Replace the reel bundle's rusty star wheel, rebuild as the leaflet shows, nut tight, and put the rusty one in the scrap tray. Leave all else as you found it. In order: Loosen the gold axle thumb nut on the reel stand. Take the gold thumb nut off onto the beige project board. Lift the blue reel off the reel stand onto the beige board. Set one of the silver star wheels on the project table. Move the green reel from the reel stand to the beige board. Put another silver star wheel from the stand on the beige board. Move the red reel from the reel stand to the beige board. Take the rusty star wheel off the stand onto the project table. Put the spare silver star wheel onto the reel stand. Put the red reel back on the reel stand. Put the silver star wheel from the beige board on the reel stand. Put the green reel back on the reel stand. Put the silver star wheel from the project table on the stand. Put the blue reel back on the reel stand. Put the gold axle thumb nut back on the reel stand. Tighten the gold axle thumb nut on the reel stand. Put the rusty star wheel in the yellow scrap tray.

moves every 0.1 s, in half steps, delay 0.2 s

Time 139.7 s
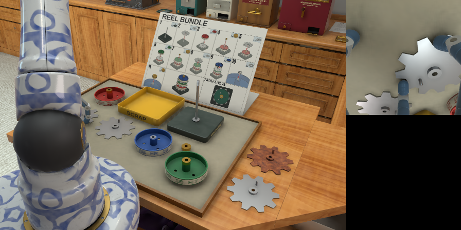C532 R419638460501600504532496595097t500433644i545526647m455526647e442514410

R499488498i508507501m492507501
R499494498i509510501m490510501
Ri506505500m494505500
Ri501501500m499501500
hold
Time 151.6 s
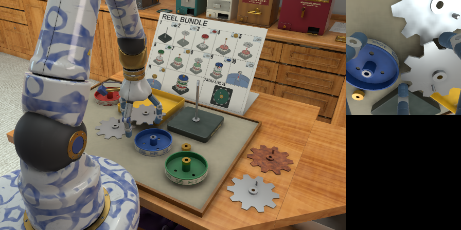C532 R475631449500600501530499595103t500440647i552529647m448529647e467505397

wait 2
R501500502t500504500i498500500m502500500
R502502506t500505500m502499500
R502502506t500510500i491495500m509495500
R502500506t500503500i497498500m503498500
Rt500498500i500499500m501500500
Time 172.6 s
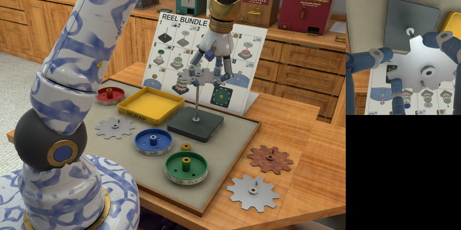C532 R527597452490599511434486574057t500476641i542511645m458511645e488507385

hold
R499504498m541492486
R499510498503498501500
R500510500
R500508500
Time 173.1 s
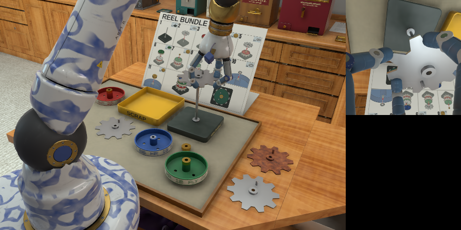C532 R527598452491599511434486574057t500476641i542511645m458511645e488507385

R500508500
R500508500
Rm541493486
hold
hold
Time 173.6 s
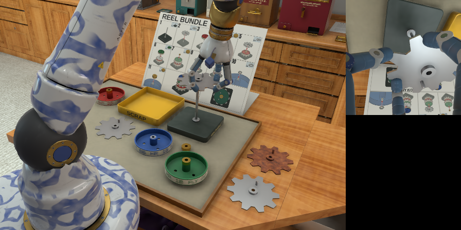C532 R527601453490599512434485573057t500476641i542511645m458511645e489508385

R501506497505500503500
R503512497509500508500
R503512497509502508500i459493486
R501510497506500504500
R499508498
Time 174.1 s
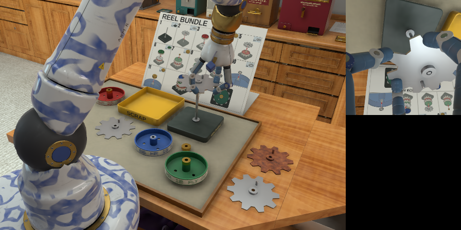C532 R528602452487598515434480573057t500476641i542511645m458512645e490508384

R499508498
R500508500497500499500
R500506500494500496500
R499502503494500494500
R497500503494500494500
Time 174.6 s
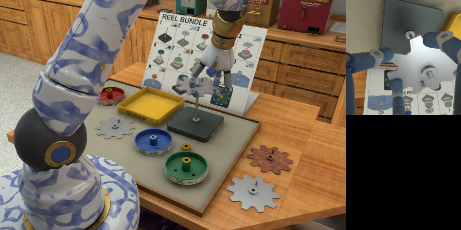C532 R528605452487598515434480573057t500476641i542512645m458512645e491509384

hold
R500500500
hold
hold
R500510500
R500524500
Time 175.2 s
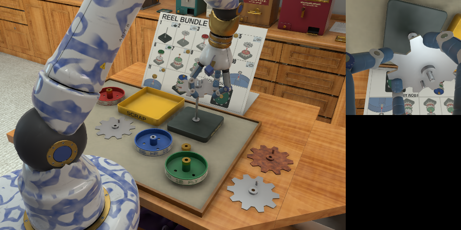C532 R528606453490599512434485573057t500476641i542512645m458512645e490509386

R500540500
R499550498
R500556500
R498560501
R498560501
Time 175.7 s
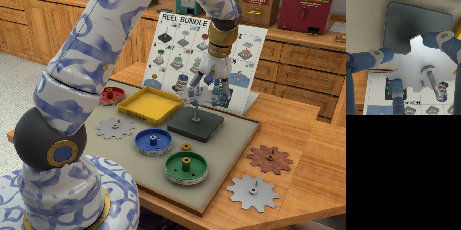C532 R528613453490599512434485573057t500476641i542512645m458512645e492511388

R500556500
R500548500
R500538500
R499526498
R497516499
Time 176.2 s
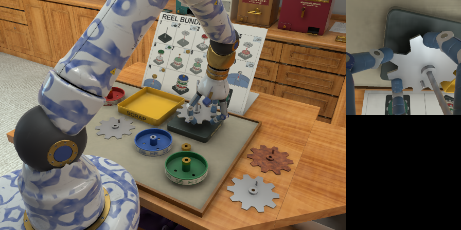C532 R528629453490599512434485573057t500476641i542512645m458511645e498517392

R500506500
R500502500t500503499i460493486m540493486
R500502500500500500500t500501500i461494487m539493487
Ri462494488m538494488
R500500500497500499500
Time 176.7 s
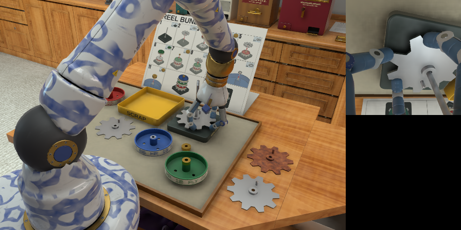C532 R527633452490599512434485573057t500477641i542512645m458512645e499519393

R502500499t500498501i464496490m536496490
R501500497499500498500t500495502i468498492m532498492
R503500497499500498500t500492503i472501494m528500494
R503500497497500499500t500488504i477503497m523503497
R503502497497500497500t500491503i486499498m514499498
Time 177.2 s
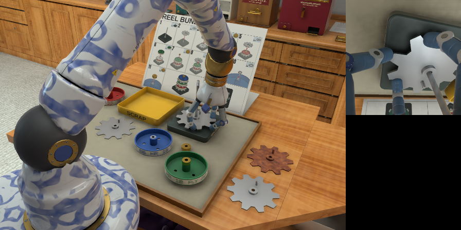C532 R528633452491599510434487574058t500476641i542512646m458512646e498519394

R503504497497500497500t500499501i494499500m506500500
R503504497t500501499i501498499m499499499
R504502494497500499500i501499500m499499500
R504502494497500497500
Rt500499500
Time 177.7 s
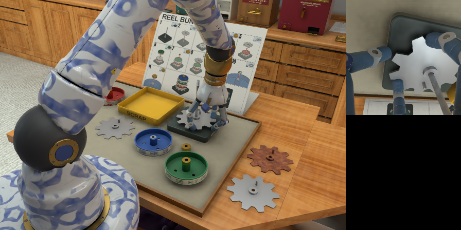C532 R528633452494599508433490574062t500474642i543515646m456514646e497518395

Ri499497500
Rm501497499
Ri499496499m502496499
Ri499495499
Rt500497500i502496499m500498499
R503502497m499499500
R503502497497500499500i503496500
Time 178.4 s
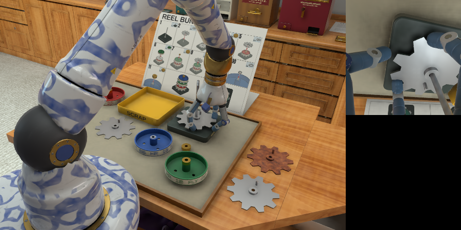C532 R529633451495600507433491574064t500473642i544516646m455514646e497518396

R503500495t500488503i503502501m498504501
R503500495497500499500t500488504i501503501m499504501
R504502494497500499500t500484504i504506501m496508501
R503502497497500497500t500492502i500509501m499507500
Rt500490501i504512500m495511500
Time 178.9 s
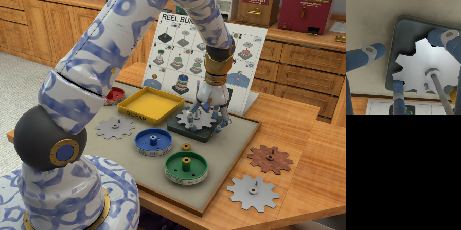C532 R529633451495600506434492574074t500463644i547516646m454517646e496518396

R500502500i504513501m495511500
R500502500t500494500i506511500m499505500
R500502500499500498500t500497500i504510500m502501500
hold
R496502501i503509499
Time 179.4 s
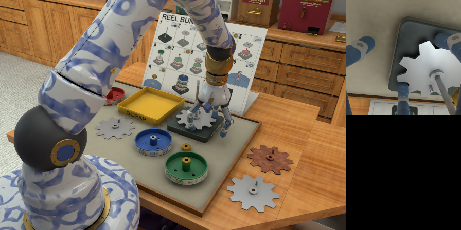C532 R530633450496600504433494574092t500449646i548526647m450528647e496518396

Rm501500500
hold
Rt500497500i506508499m498503500
R498502501
R499502498497500499500t500495500i509508499m494506500
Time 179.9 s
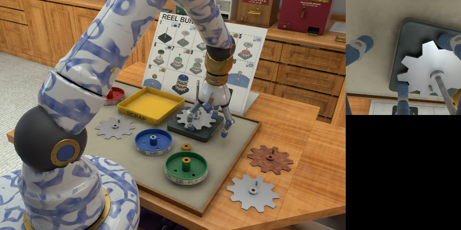C532 R530633450497600504433495574093t500448646i549530646m452526646e496518396

R501502497t500496500i510508499m493506500
R501502497t500495500i511507499m490507500
R503502497m490506499
Ri505504499m489506499
R502498499i502501500m491504499
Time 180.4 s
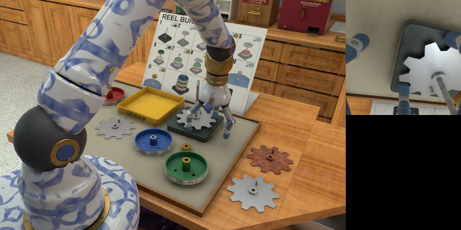C532 R531633449498600503433496574105t500442646i557535646m451530647e496518396

Ri499499500
R500496500i498498500
Ri496496501m501499500
Ri495496501m504497500
Ri496496501m506496501
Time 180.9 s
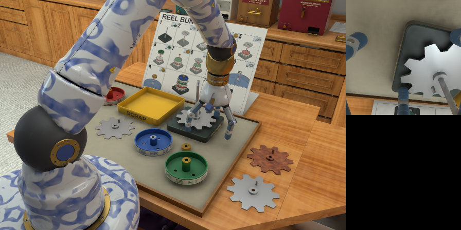C532 R531632448498600503433496574117t500440646i561537646m440535646e496518396

Ri496497500m506496500
Ri496497500m505497500
Ri496497500
Ri497498500
hold
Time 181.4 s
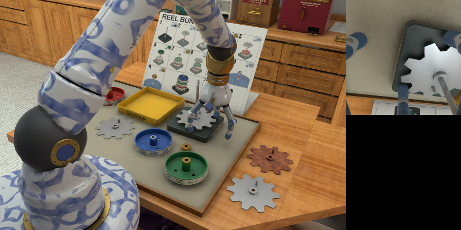C532 R531632448498600503433496574106t500440646i555532646m447530646e496518396

R500492500
R500478500
R500454500
R498430501t500498500i501501500m498501500
R484420509500504500500t500492500i506504500m493504500
R466426524500506500500t500490500i508505500m492505500
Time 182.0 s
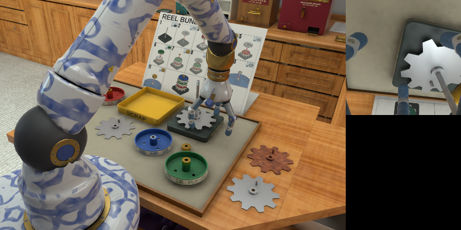C532 R531627448498600503433496574104t500440646i553530646m448530646e494516394

R436450544498510501500m493504500
R412474560498516501500
R396496569500518500500
R391512571500518500500
R391520571498518501500
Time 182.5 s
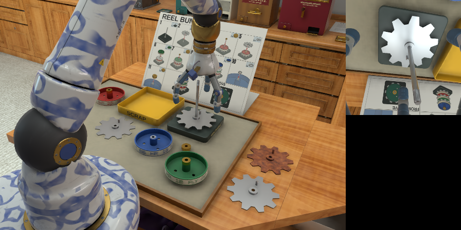C532 R519612456498600503439497579123t500430646i560535646m440534646e484509393

R393522572498518501500
R392522570500518500500
R392522570500518500500
R392520570500518500500
R393522572500518500500
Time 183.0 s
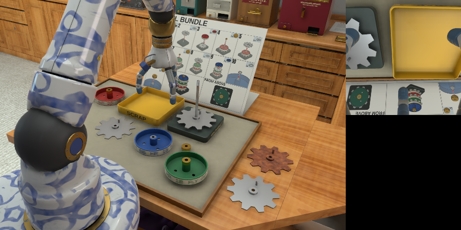C532 R490617475499600501453498588123t500430646i560535646m440535646e474513406

R392522570502518499500
R392522570502520499500
R398520567500518500500
R405520562500516500500
R426516549502512499500
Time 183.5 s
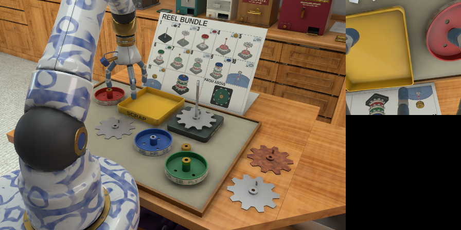C532 R461622494500600501470499595123t500430646i560535646m440535646e461524420

R450510533503508501500
R474504517
hold
R498500501500500500500
R502498499
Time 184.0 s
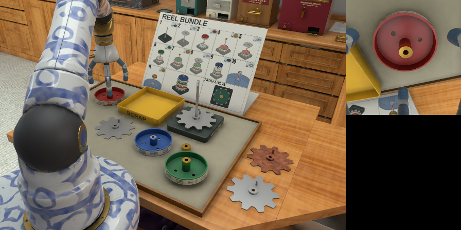C532 R444626505500600500479500598123t500430646i560535646m440535646e451535429

hold
hold
hold
R500512500
R500526500
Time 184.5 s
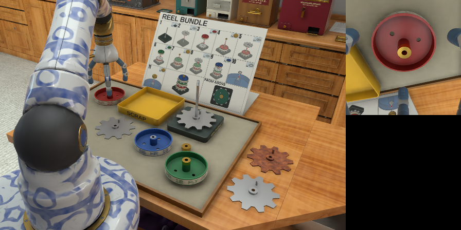C532 R444626505500600500479500598123t500430646i560535646m440535646e451536429

R500536500
R500536500
R500528500
R500518500t500506500i497498500m503498500
R502510499t500508500i495497500m505497500
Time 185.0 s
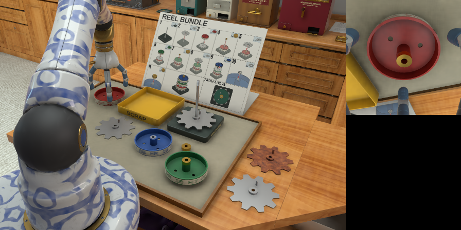C532 R444632505500600500479500598123t500430646i560535646m440535646e451538431

R500506500
Rt500503500i495497500m505497500
Ri495497500m505497500
Ri495497500m505497500
Rt500501500i495497500m505497500
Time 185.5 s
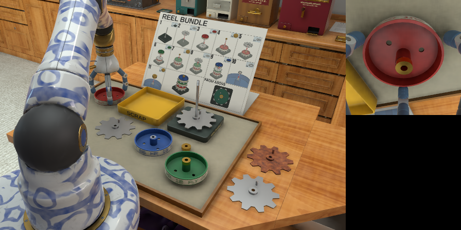C532 R444635505500600500479500598111t500437646i556532646m444532646e451540431

Rt500503500i499499500m501500500
Rt500504500
Rt500501501i496498501m504498501
Rt500504501i491495501m509495501
Rt500508500i486492500m514492500
Rt500509500i486492500m515492500
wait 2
R501496497
R501492497i486493500
R500484500
R500474500
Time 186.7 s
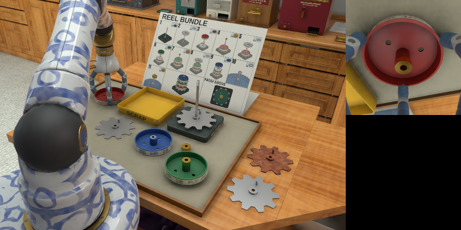C532 R444635505500600500479500598104t500439647i552529647m449529647e451540431

R502456499
R507436496
R523422486500496500500
R542420474500492500500
R564426463500488500500
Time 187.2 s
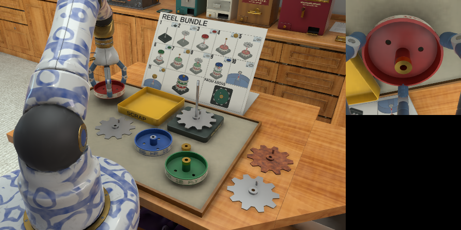C532 R445626505500600500479500598104t500439647i552529647m449529647e452535429

R576436455500484500500
R583446450498482501500
R586454449498482501500
R590458448497482499500
R590460446499482498500
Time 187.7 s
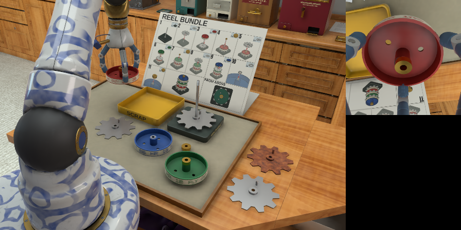C532 R461608495499600501468499595104t500439647i552529647m449529647e460520417

R590462446500482500500
R590462446498482501500
R590460446497482499500
R590460448497482499500
R590462446497482499500
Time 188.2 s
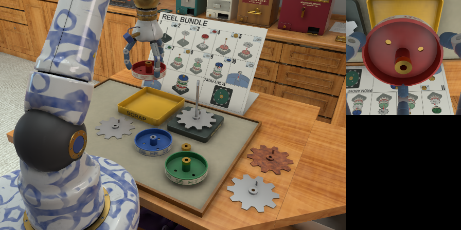C532 R485598481499600501452499588104t500439647i552529647m449529647e470511405

R590464448500482500500
R588468446500482500500
R583478450499482498500
R567498460497486499500
R550516471498490501500
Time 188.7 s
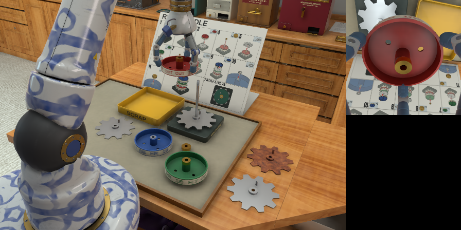C532 R508589467500600501438499578104t500439647i552529647m449529647e477507394

R529524484
R510524493
R499514498499500498500
hold
hold
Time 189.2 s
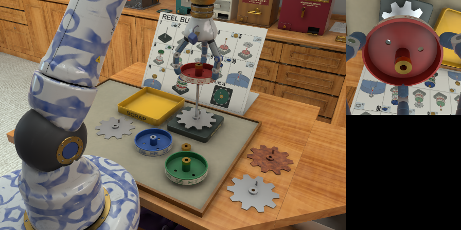C532 R520592461499600501432499573104t500439647i552529647m449529647e481508392

R500504500
R501508502
R501510502
R500508500500502500500
R500508500
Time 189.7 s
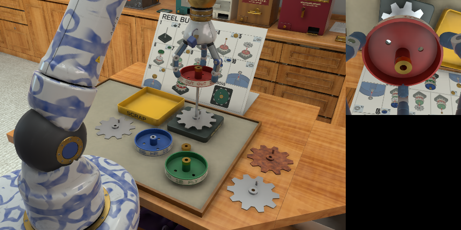C532 R520594461500600500432500573104t500439647i552529647m449529647e481508393

R500506500
R500504500
hold
hold
hold
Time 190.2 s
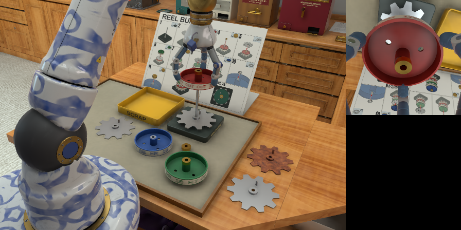C532 R520596461500600500433500574104t500439647i552529647m449529647e482508394

R501502497503500501500
R503506495506500504500
R503508495508500504500
R503508495505500503500
R501508497
R501508497
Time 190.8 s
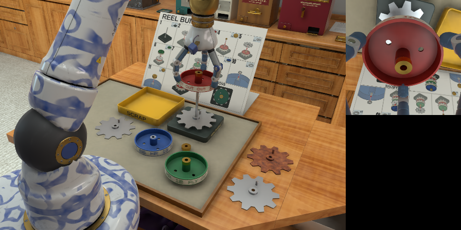C532 R520597461498600503433496574103t500439647i552530647m449529647e482508392

R502508499497500499500
R500508500495500497500
R498508501495500497500
R498508501494500496500
hold
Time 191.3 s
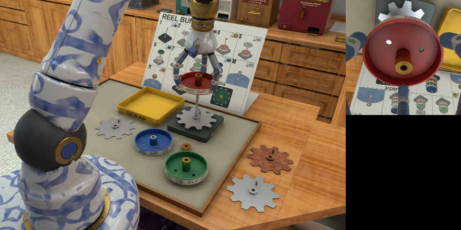C532 R520600461498600503433497574103t500440647i552530647m448530647e483509393

R500500500
hold
hold
R500510500
R500526500
R500544500
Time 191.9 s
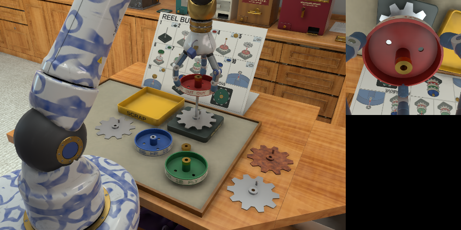C532 R520601461500600500433500574103t500439647i552530647m448529647e482509394

R500554500
R498560501
R498560501
R500552500
R500542500
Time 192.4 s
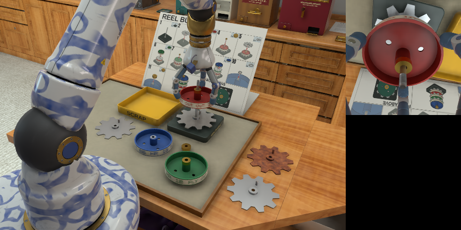C532 R520613461500600500433500574103t500439647i552530647m448529647e485512398

R500528500
R500516500t500507500i489495500m510494500
R500506500t500502500i496498500m503498500
Rt500499500i501500500m499500500
Rt500499500i501501500m499501500
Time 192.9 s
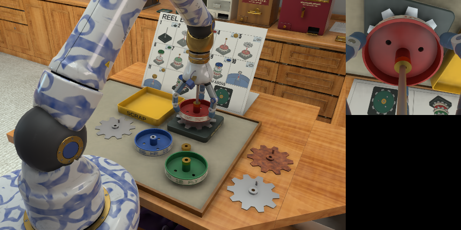C532 R520623461500600500433500574104t500439647i552530647m448529647e487516401

Rt500498500i502501500m499501500
Rt500498500i502501500m498502500
Rt500496500i504502500m496503500
Ri504502500
hold
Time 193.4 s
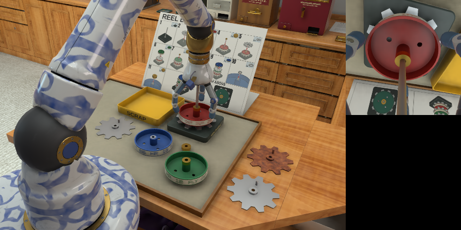C532 R520623461500600500433500574108t500437647i554531647m447530647e487516401

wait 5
R500498500
hold
hold
hold
R500490500
R497478499500498500500t500505500i497499500m503499500
R489464497500496500500
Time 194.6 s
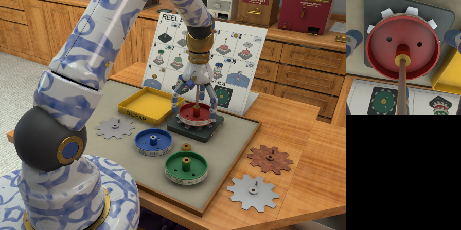C532 R520623461500600500433500574115t500434647i557533647m443533647e487516401

R474454498500494500500t500508500i493496501m507496501
R444462495498486501500t500502500i497498500m502498500
R414478494498478501500t500501500i496497500m504497500
R394500492500472500500t500497500i501500500m499500500
R388516492501470502500t500499500i498499500m502499500
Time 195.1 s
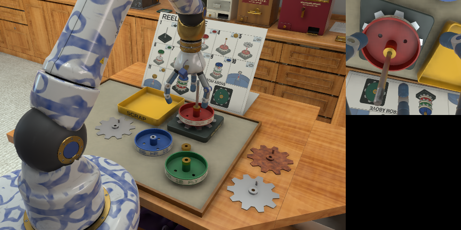C532 R511614460500600500427500568103t500440647i552530647m448530647e483511397

R388526490501470502500i502501500m498501500
R388530492500472500500i501501500m499501500e459490505
R388532492500472500500e461494510
R390532491499470503500e466498511
R405528491499474503500e472500511
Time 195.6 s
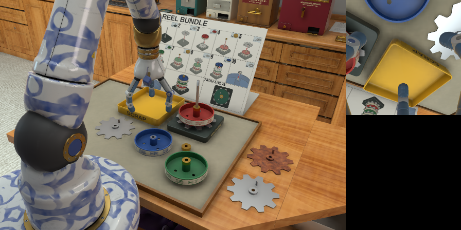C532 R482619458501600501412500547105t500439647i552530647m448530647e472506395

R420522492501480502500
R442516496501486502500
R463510497500490500500
R483504499
hold
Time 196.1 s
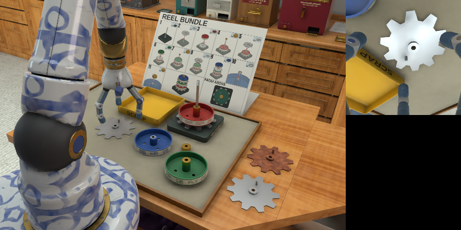C532 R461626456500600501404500529105t500439647i553530647m448530647e465506398

R500500500501500502500
hold
hold
R500514500
R500532500
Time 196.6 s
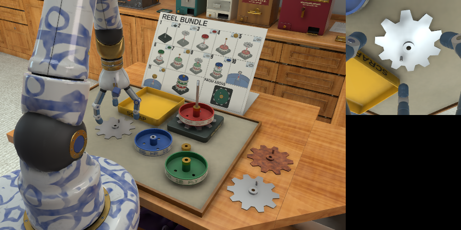C532 R459626456500600501404499528105t500439647i553530647m448530647e464506398

R500544500
R501546502500498500500
R500536500
R500522500t500503500i498499500m502499500
R500510500t500506500i496498500m504498500
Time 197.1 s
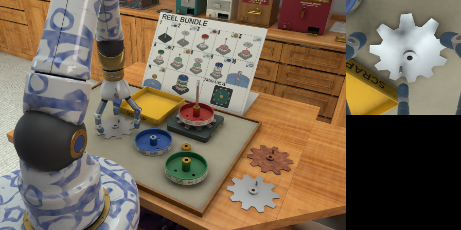C532 R459635456499600500404499527105t500439647i553530647m448530647e465510404

R500504500t500505500
R500502500i496498500m504498500
Rt500501500i496498500m504498500
Rt500501500i496498500m504498500
Rt500502500i496498500m499500500
Rt500503500i501500500m499500500
Rt500503500
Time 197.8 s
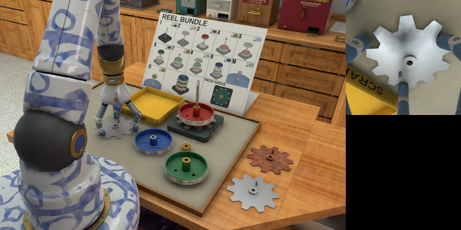C532 R459638456499600500404499527094t500445647i548528647m452528647e465511406

Rt500503500
Rt500503500
Rt500504500
Rt500504500
Rt500504500
Rt500504500
Rt500504500
Rt500505500
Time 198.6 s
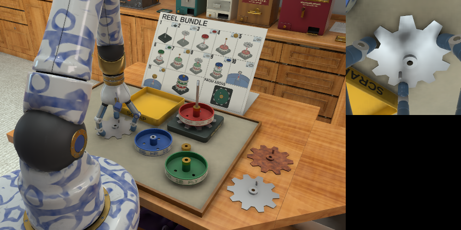C532 R459638456499600500404499527091t500452647i549528647m451528647e465511406

Rt500505500
Rt500505500
Rt500505500
Rt500505500
Rt500502499i496498500m504498500
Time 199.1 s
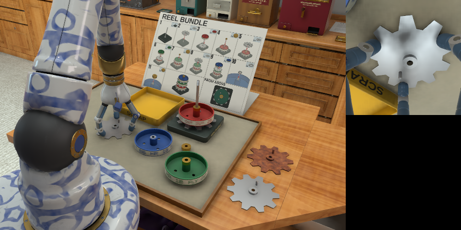C532 R459638456499600500404499527087t500459647i549528647m451528647e465511406

Rt500505499i492495500m508495500
Rt500505499i491495500m509495500
Rt500507499i490495500m510495500
Rt500507499i489495499m511495499
Rt500508498i488494499m512495499
Rt500508498i487493499m513494499
